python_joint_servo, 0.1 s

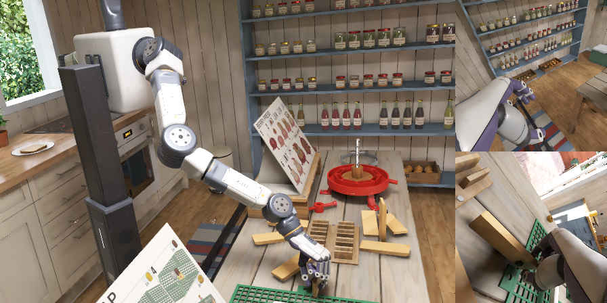R joints -38 37 33 59 12 -30 42, 49 -779 36, -31 -14 -94, 40 -91 0, 8, tips 15 30 124, 15 63 126, 6 43 75, -10 40 66, -21 39 60. L joints 16 83 -23 122 61 -39 64, 520 316 421, 20 -46 -86, -97 -20 -12, 53, tips 15 -13 124, 24 -81 126, 7 -81 125, -10 -40 66, -21 -39 60. Torso joints 907. Base. Camera -675 -1285 744, 64 69 -34, 71 -70 -11
right.servo_j([-0.672, 0.647, 0.572, 1.027, 0.214, -0.532, 0.739])
right.gripper.move(0.008)
right.move_thumb(0.015, 0.030, 0.124)
right.move_index(0.015, 0.063, 0.126)
right.move_middle(0.006, 0.043, 0.075)
right.move_ring(-0.010, 0.040, 0.066)
right.move_little(-0.021, 0.039, 0.060)
left.servo_j([0.285, 1.444, -0.402, 2.122, 1.057, -0.683, 1.125])
left.gripper.move(0.053)
left.move_thumb(0.015, -0.013, 0.124)
left.move_index(0.024, -0.081, 0.126)
left.move_middle(0.007, -0.081, 0.125)
left.move_ring(-0.010, -0.040, 0.066)
left.move_little(-0.021, -0.039, 0.060)
torso.move(0.907)
base.move(0.000, 0.000, 0.000)

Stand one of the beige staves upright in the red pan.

right.servo_j([-0.666, 0.645, 0.571, 1.020, 0.208, -0.526, 0.740])
right.gripper.move(0.002)
right.move_thumb(0.015, 0.033, 0.124)
right.move_index(0.016, 0.058, 0.126)
left.servo_j([0.284, 1.446, -0.402, 2.122, 1.057, -0.681, 1.125])
left.move_thumb(0.014, -0.013, 0.124)
left.move_middle(0.006, -0.081, 0.125)
left.move_ring(-0.010, -0.041, 0.066)
left.move_little(-0.022, -0.039, 0.059)
